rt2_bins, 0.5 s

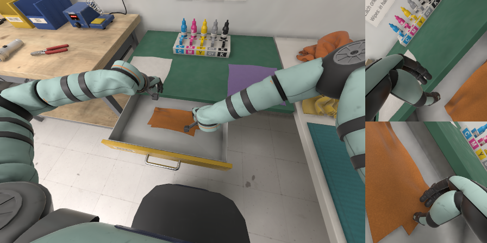R 504 23 722, 0 0 -100, 94 33 0, 21, tips 12 22 104, 18 56 105, 3 56 105. L 534 196 852, 6 -1 -100, -99 13 -6, 27, tips 13 -19 104, 18 -59 105, 3 -59 105. Base. Head 10 46. Camera 199 16 1244, 48 12 -87, 17 -98 -4

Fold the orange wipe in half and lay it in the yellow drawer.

0 120 121 124 127 128 155 188 128 128 128 128 128 128 128 128 128 128 128 128 128 128 128 170 128 128 128 128 128 128 128 128 128 128 128 128 128 128
